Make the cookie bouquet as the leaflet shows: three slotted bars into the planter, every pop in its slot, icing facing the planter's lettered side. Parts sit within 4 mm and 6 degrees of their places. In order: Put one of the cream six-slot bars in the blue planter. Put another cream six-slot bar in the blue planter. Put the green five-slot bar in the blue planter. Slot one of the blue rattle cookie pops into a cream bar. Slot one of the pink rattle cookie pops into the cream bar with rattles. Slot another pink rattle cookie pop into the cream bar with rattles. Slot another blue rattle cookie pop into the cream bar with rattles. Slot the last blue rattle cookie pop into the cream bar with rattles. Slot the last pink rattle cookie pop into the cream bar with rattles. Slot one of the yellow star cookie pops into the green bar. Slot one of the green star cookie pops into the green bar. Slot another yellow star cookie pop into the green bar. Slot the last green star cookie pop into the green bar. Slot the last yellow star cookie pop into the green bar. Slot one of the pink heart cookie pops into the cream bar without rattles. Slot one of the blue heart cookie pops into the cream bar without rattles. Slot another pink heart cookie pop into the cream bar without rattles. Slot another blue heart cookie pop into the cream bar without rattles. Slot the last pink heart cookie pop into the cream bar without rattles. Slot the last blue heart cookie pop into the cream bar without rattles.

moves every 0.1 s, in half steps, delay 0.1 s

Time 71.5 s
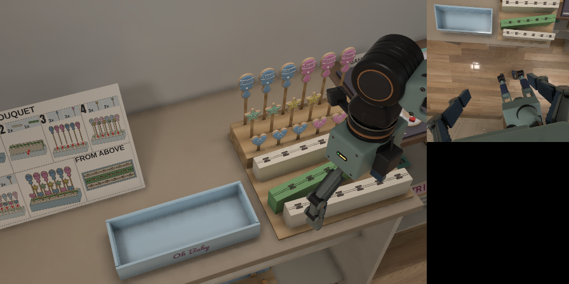C550 R548669358500600499579501561138e618611305

hold
R500496500
R500482500e500484500
R500466500e500466500
R500456500e500458500
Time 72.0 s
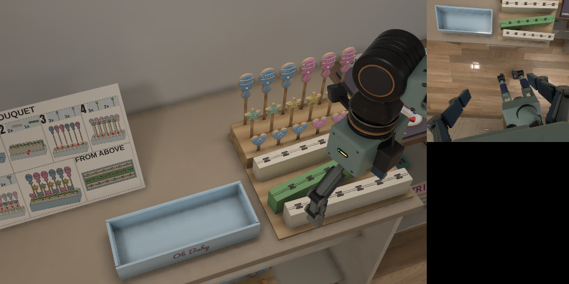C550 R548666358500600499579501561138e618610305

R500452500e498458501
R500452500e498458501
R500458500e500458500
R500458500e500458500
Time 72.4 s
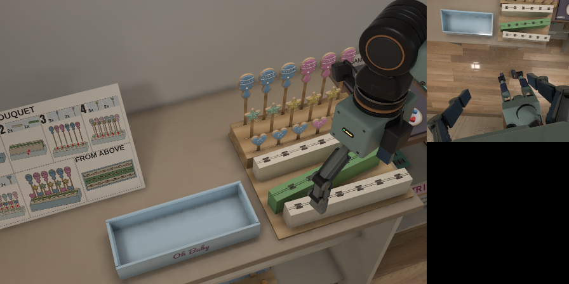C550 R548655358500600499579501561138e618601305

R500460500e500458500
R500462500e500460500
R500470500e502460499
R500484500e502470499
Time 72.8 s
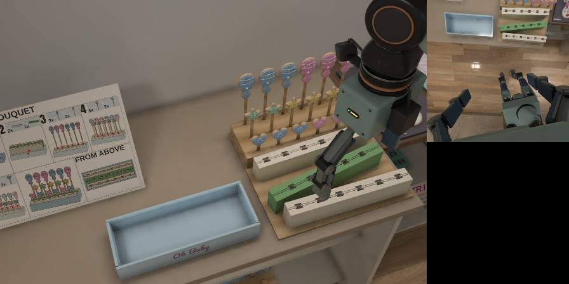C550 R548646358500600499579501561138e618592305

hold
hold
hold
R500498500
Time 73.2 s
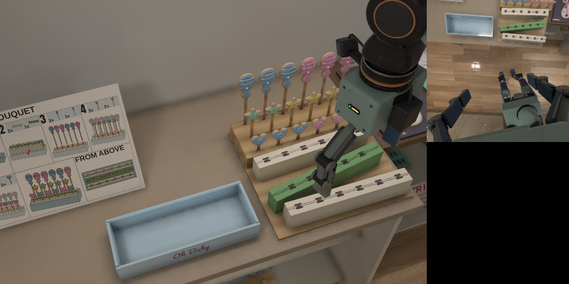C550 R548646358500600499579501561138e618588305

hold
B504501496
B514505488
B527509478
B539513468
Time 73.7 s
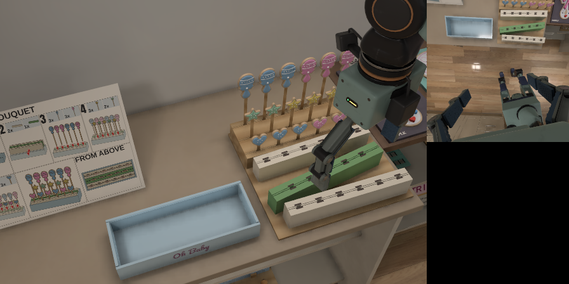C550 R547645361499600500581501559138e616588307

B549515460
B555516455
B559517452
B559518451
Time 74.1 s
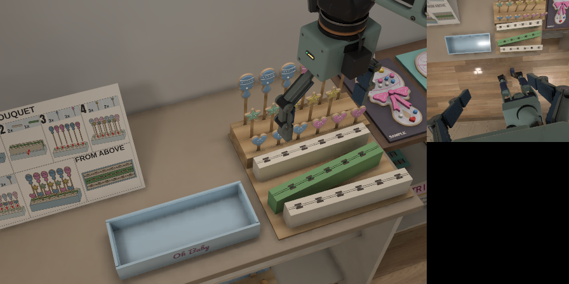C550 R538645386499600499587501548138e601588321

B556517454
B551515458
B543513464
B532510473
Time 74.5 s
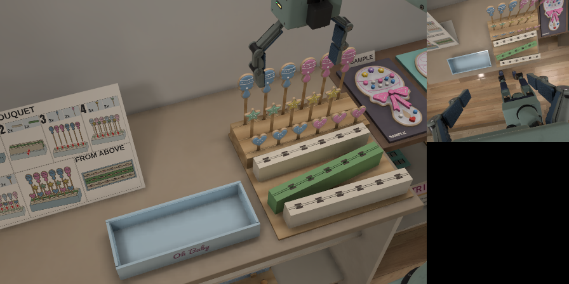C550 R531646414499600499593501536138e585588342

B520507483
B508503493
hold
hold
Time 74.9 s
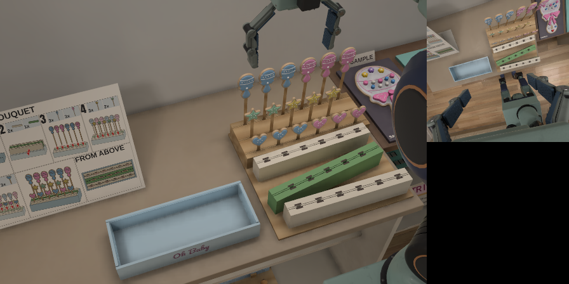C550 R530646423500600499595501532138e579588351

R506512501500494500500 B501500500
R511528501500486500491
R523544499500476500500
R532556497500468500487
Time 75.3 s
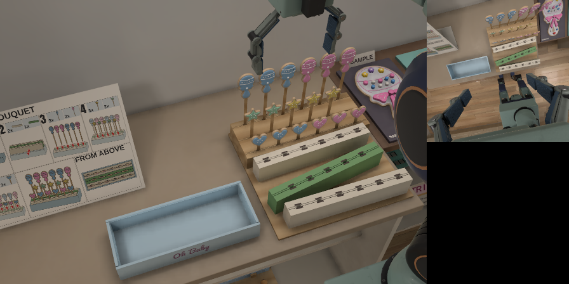C550 R532648423499600499593501537136e580588350

R533564499500466500500
R531566500500466500493
R532566497500464500500
R532562497502466499492
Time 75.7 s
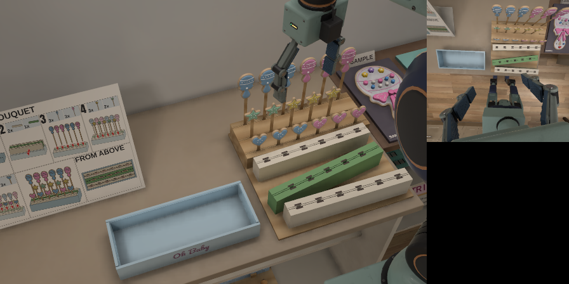C550 R539664423499600499579501562117e584587348

R533564499502466499500
R532566497500464500492
R532564497500464500500
R533564499500466500493
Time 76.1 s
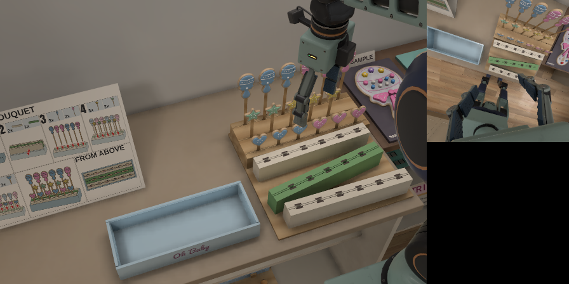C550 R546678423500600499559501581103e585587347

R533566499500466500500
R533566499502464499491
R536572496502464499500
R539580497500466500489
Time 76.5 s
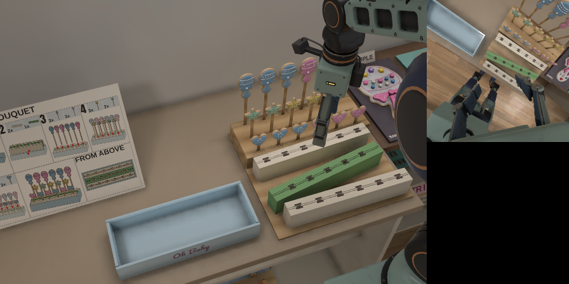C550 R554693423500600500535500594089e585587348

R543586498500466500500
R546588499500464500488
R544588497500464500500
R542588497502466499488
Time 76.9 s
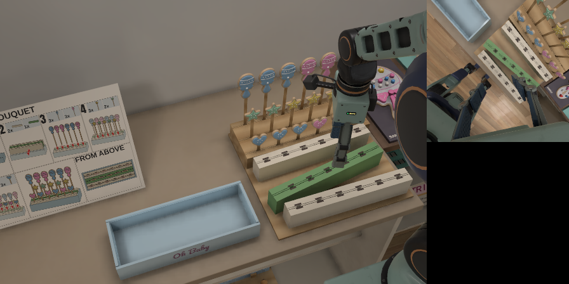C550 R563713422500600499509501600072e581588354

R542586497503466500500
R543586498503464500488
R540578498502464499500
R534570498500468500500
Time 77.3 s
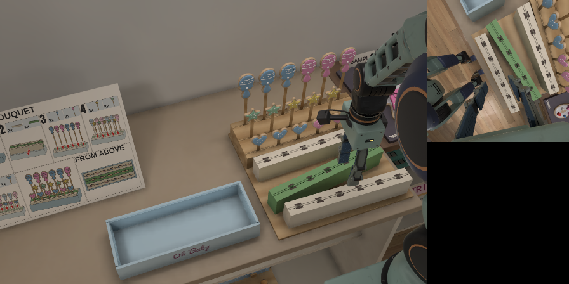C550 R573732422500600500482500598054e575592366

R524562498500480500500e490524557
R516556500502492499500
R506538501
R502520499
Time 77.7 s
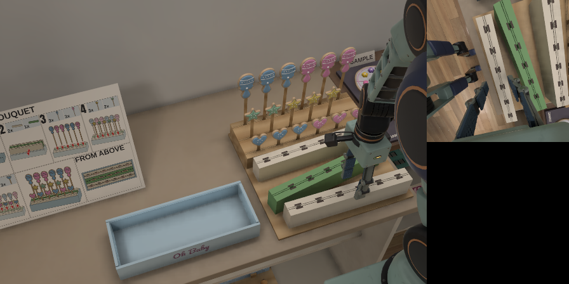C550 R577746422500600500470500595054e573597380

R500508500
hold
hold
hold
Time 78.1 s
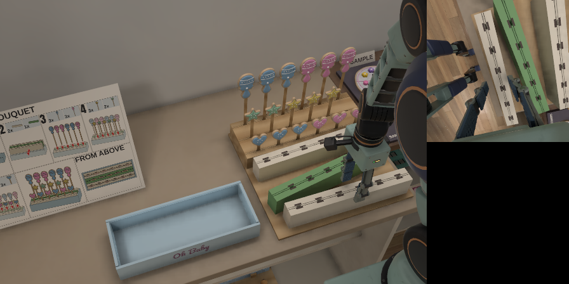C550 R577748422500600500470500595054e573599382

R498512507
R499526514500500500497
R499532511
R498530504500500503476
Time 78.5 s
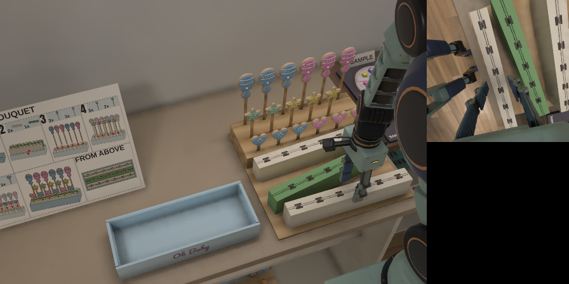C550 R577751424500600500470500595051e573601386

R500518500
R500506500
R500502500502500499500
hold
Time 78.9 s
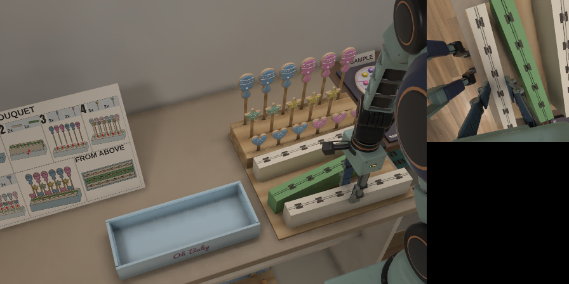C550 R577754424499600500470500595039e574603390

hold
R500494500
R500482500
R500466500
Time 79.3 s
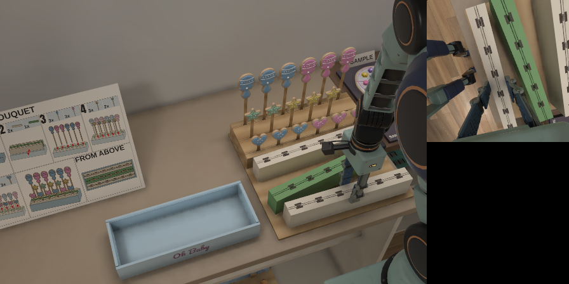C550 R577754424500600500470500595039e573603389

R499454498
R492436496
R481426495
R453438490498500501500
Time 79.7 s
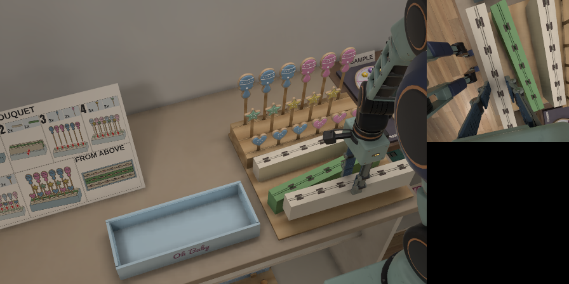C550 R576744424500600500470499595039e574597380

R424458483
R405480479
R401492478e462502479
R400498476
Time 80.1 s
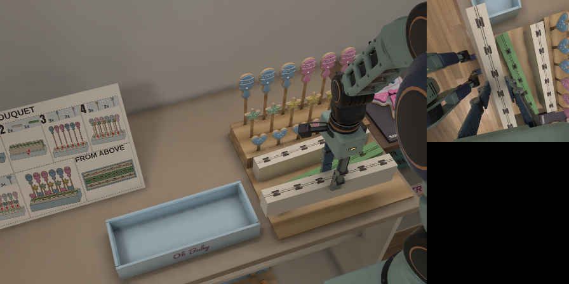C550 R559734419500600500470500595039e571593369

R397498476501498502500
R398498477
R398498477
R400500476
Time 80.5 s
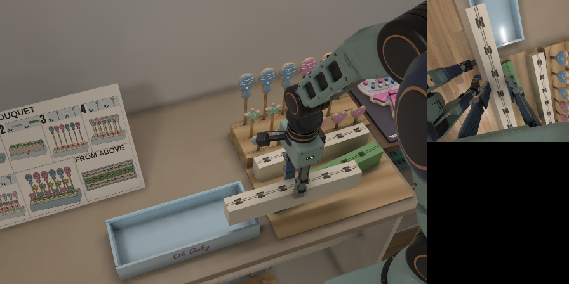C550 R536734414500600500469500595039e562595365

R400498476
R398498477
R397498476
R400498476e451520488
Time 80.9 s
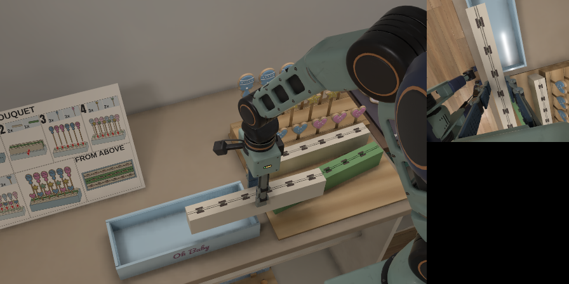C550 R514734408500600500469500595039e552598364

R400498476500498503500e450524487
R398498477
R397498476
R400498476
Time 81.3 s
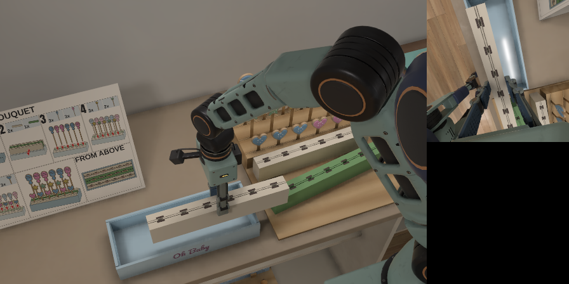C550 R491734403500600500469500595039e541603361

R408500480
R433512485
R461524491
R483522496
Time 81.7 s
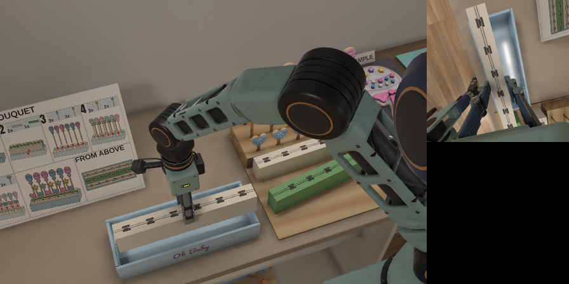C550 R474736398500600500468500595039e531610360

R497516500
R501506502
R501502502
hold
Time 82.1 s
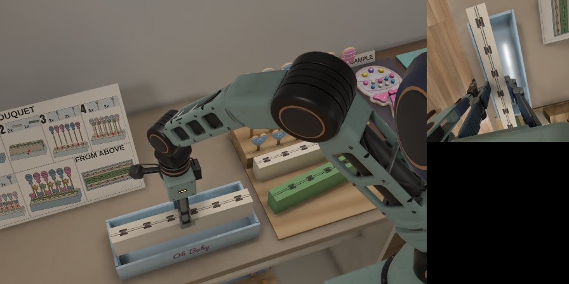C550 R473740398499600500469500595039e529612361

hold
hold
R502506496
R502514490502500499500
R506528485
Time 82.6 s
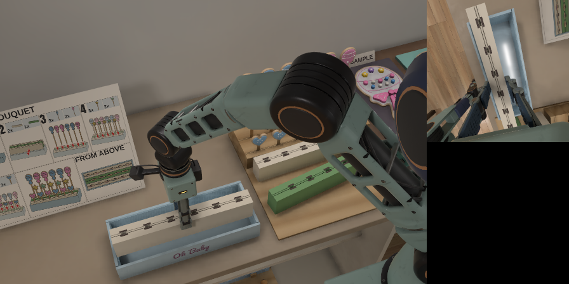C550 R473741397499600500469500595039e529613361

R506538485
R504538486
R503534487
R504528492
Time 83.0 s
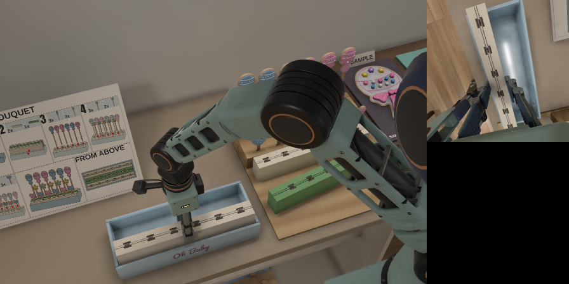C550 R474749394500600500469500595039e526615361

R502524496e486514499
R500516500
hold
R500500500
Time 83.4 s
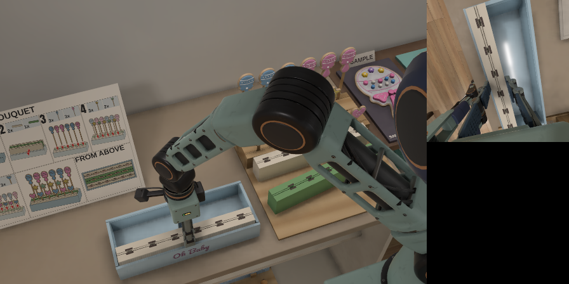C550 R474754394500600500469500595039e523618361

hold
hold
R502502499500500500510
R502502499500500500506
hold
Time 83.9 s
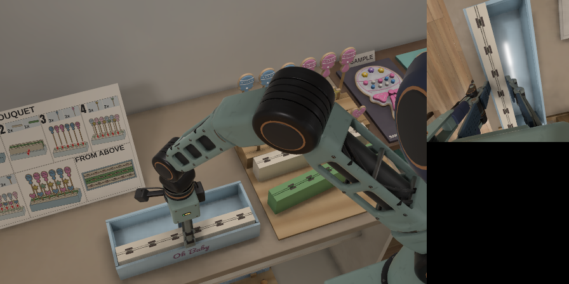C550 R474754394500600500469500595046e523618361

hold
hold
hold
R501480502
R508458506
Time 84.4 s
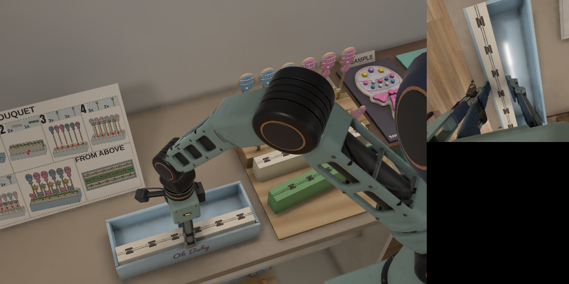C550 R474754394500600500469500595045e523618361

R528450521501500502500
R552458538504500502500
R570474551510500502500
R581488560513498503500
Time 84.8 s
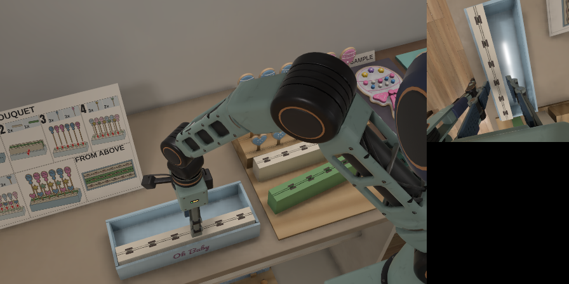C550 R480745398499600502469498595045e530611361

R586494564513498503500
R587496565511498504503
R588496563511500504500e538480515
R588494563513500503500
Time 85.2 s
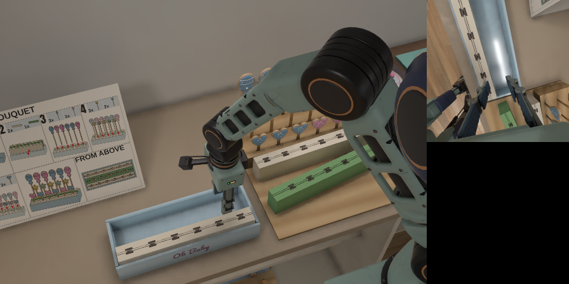C550 R499743412495599511468488594046e540605365

R587494565513498503500
R589496567513498503500
R587496565513500503500
R586496564513500503500
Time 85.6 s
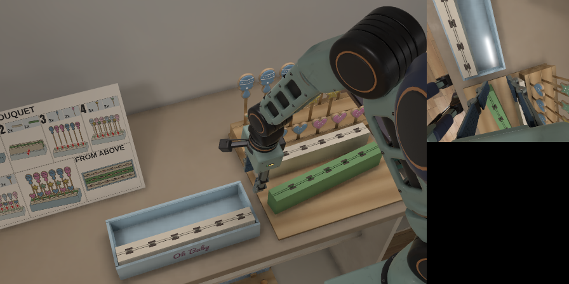C550 R518742427492598520467478592048e550601370

R590496566514500504503
R589496564514500504500
R589496567513498503500
R587496565511498504500
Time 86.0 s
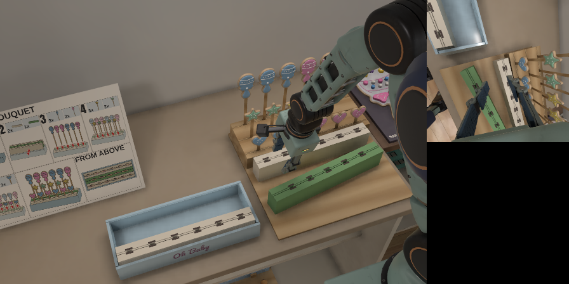C550 R538741441489595530468468589051e563599378

R585496562512500505500
R578496557514500504500
R556510542
R533524525503500500500
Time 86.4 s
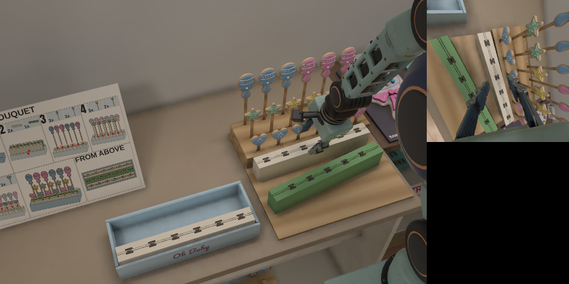C550 R556740455486591538468459586051e581600387

R513524510
R505516503
R501508502
R500504500
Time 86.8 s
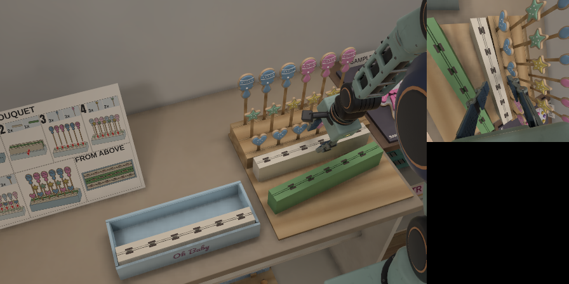C550 R561745459485591539468458585051e584603392

R500502500
hold
hold
R498526504
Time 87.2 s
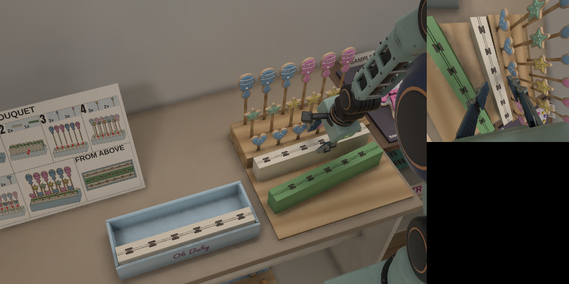C550 R561745459486591539468458585051e584604392

R496550511
R496550511
R497534505
R500516500
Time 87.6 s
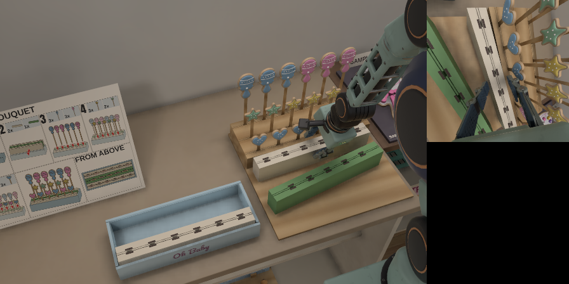C550 R560753461486591539468459585051e582609399

R502506499497500500500
R505502493486500496500
R505498491474500490500
R503496495466500487500e463504499
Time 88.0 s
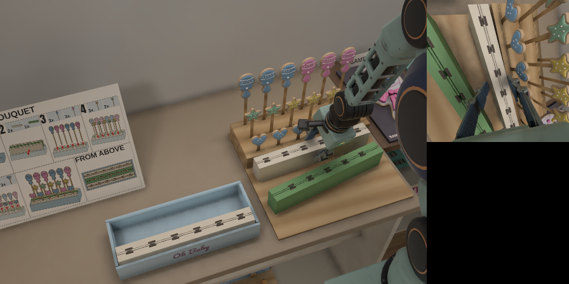C550 R561756460488594533467465588052e582611401

R500496500463500486500
R498498501463500486500
R501500504469500487500
R500500503481500492500
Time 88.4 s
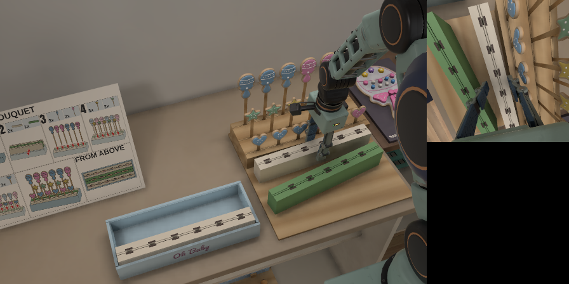C550 R560755460497600506465494593052e574614403

hold
hold
R500500500502500499478
hold
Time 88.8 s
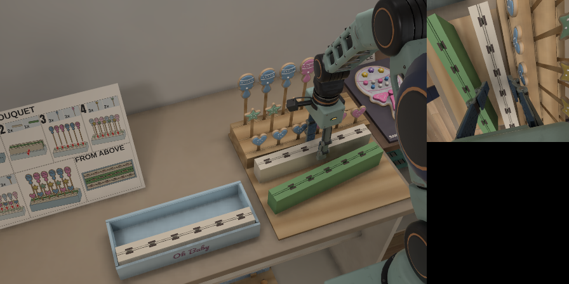C550 R560755460499600500465500594051e572617405

hold
hold
hold
hold
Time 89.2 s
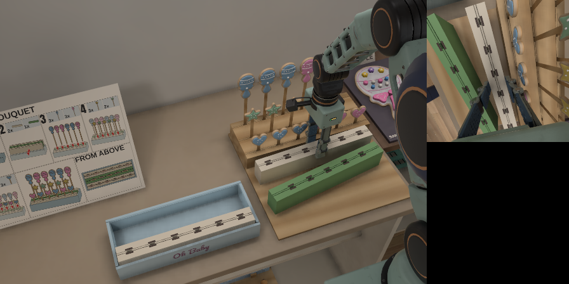C550 R560754460500600501465499594039e572616405

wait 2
R500492500
R500480500
R500466500
R499452498
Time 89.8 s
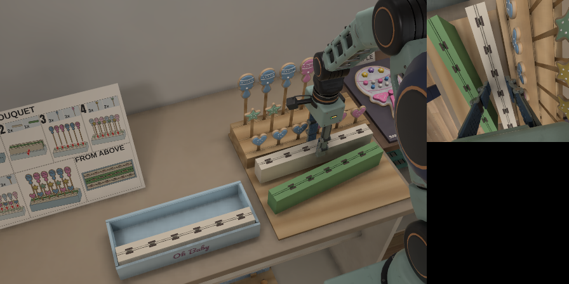C550 R560752460500600501465499594039e572615404

R491432495
R477420488
R450436471
R423462457499502498500
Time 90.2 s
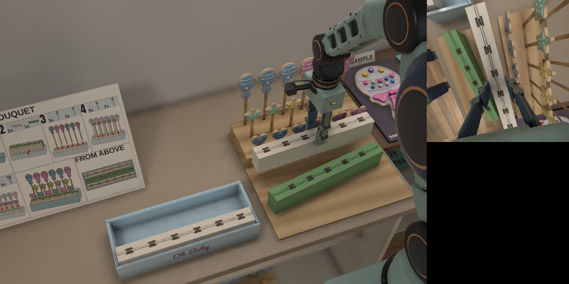C550 R557737458500600501465499594039e573608396

R407484450
R401494446
R404498447
R404498447500502503500e456498474
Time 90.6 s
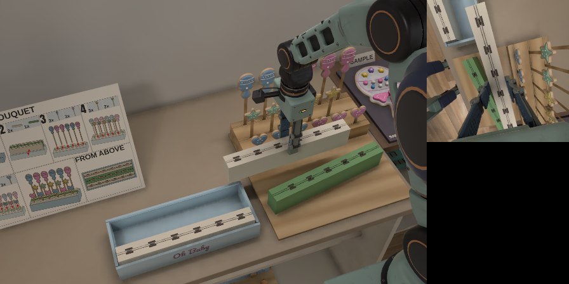C550 R536734446501600501466500594039e565605388

R400498445
R403498445
R404498447
R401498446
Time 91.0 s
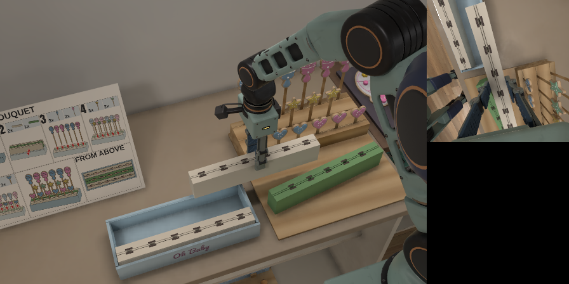C550 R515734434501600500467500594039e555605383

R400498445
R404500447501502502500
R404498447
R404498447
